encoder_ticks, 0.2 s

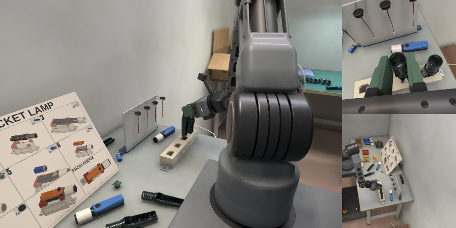R joints 72 35 126 -74 -57 20, 338 -356 165, 89 -12 -44, -14 -99 0, 24. Torso joints 577. Base. Camera 47 375 490, 41 -82 -40, -90 -44 0
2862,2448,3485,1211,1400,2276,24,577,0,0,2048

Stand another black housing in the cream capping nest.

2863,2467,3479,1219,1396,2260,20,577,0,0,2048
